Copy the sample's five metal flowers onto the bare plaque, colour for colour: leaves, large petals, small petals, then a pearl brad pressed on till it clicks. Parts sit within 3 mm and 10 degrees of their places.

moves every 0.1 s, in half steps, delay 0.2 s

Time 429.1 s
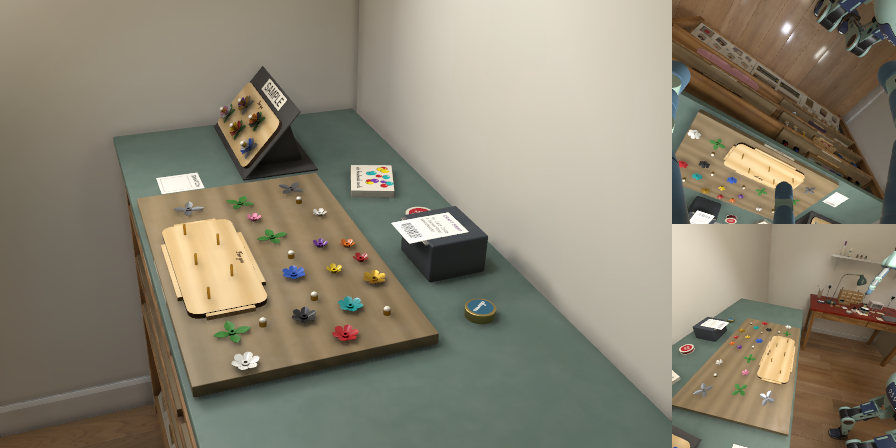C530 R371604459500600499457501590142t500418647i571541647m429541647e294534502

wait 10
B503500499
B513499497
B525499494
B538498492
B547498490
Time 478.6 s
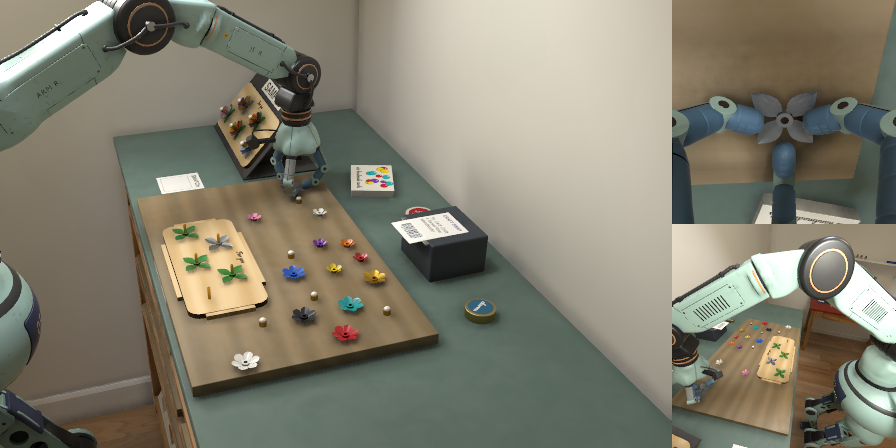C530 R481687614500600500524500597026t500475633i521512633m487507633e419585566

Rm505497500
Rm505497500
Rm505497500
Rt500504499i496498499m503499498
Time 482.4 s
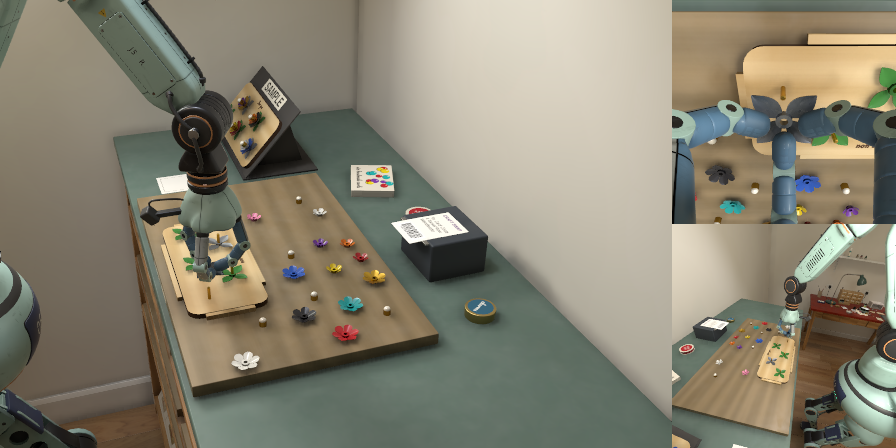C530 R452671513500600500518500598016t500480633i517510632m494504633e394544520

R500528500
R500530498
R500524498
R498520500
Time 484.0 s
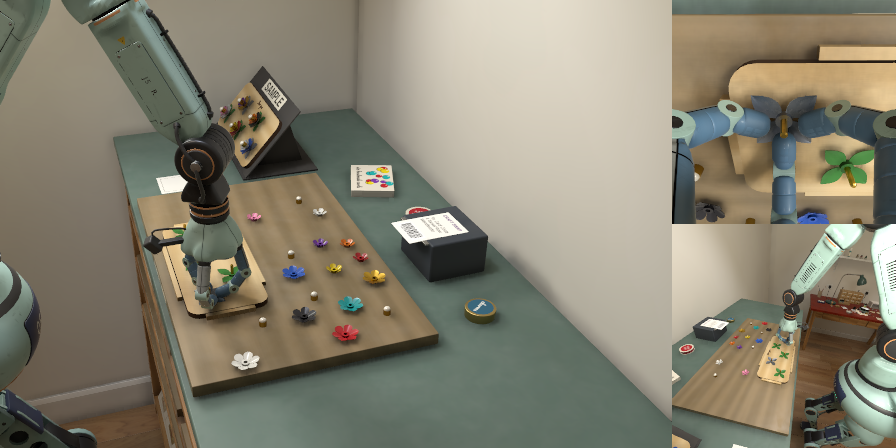C530 R452684512500600500518500598016t500480632i517510632m494504633e403549519

Rt500495500i505503501
Rt500498500i502501500m495503500
hold
hold
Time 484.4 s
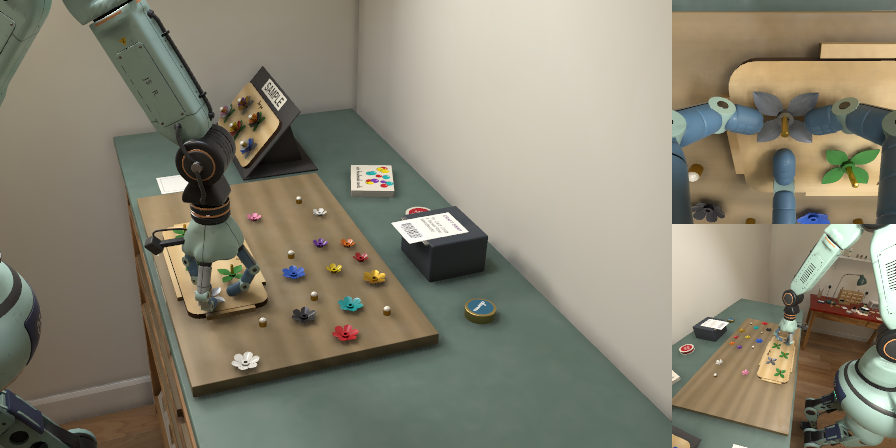C530 R452684512500600500518500598036t500474632i523513632m478513633e403549519

Rt500501500
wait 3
R500478500
R502456500500502500500t500496500i503502500m497502500
R516442494500506500500
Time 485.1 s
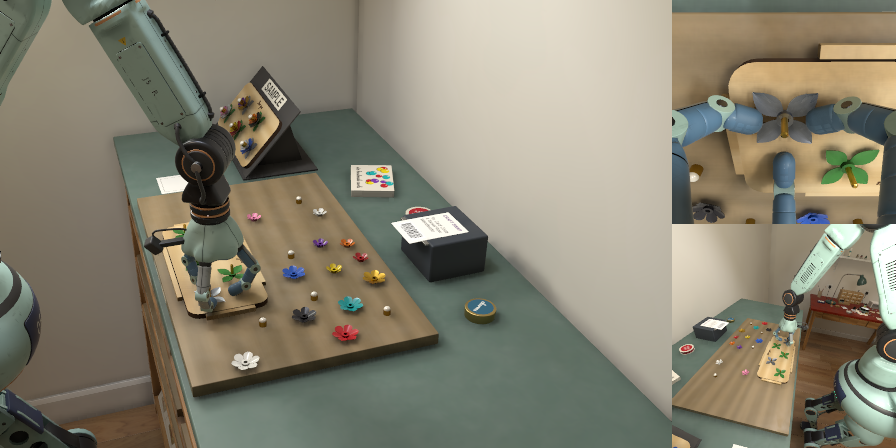C530 R452682512500600500519500598036t500474632i523513632m477513632e401548519

R536444489500512500500
R564466483500522500500
R584488478502530502500
R595500476502534502500
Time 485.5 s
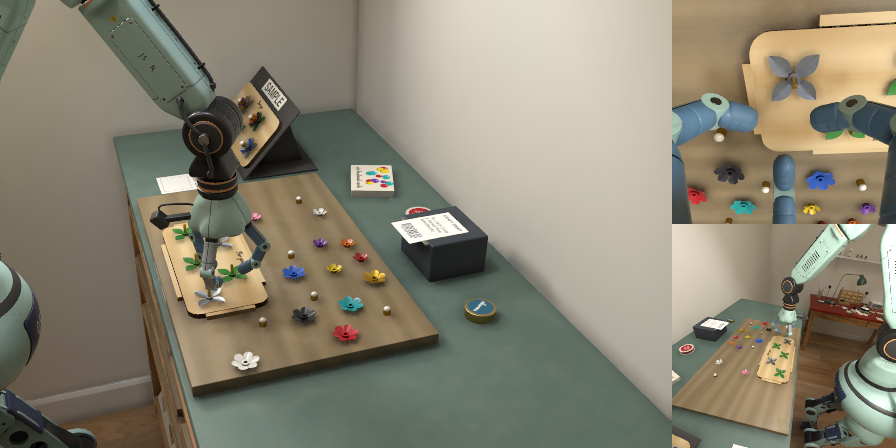C530 R460671510500600500528500596043t500470632i526515632m474515632e399547519

R595502476500534500500
R589508476498530498500
R578516478500526498500
R556526485500516498500
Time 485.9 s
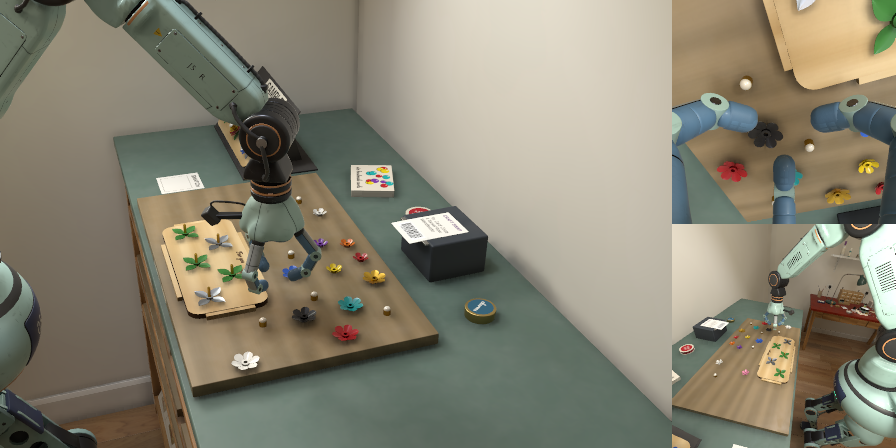C530 R483673504499600500553500585044t500470632i526515632m474515632e412556516

R534530491
R514520496
hold
hold
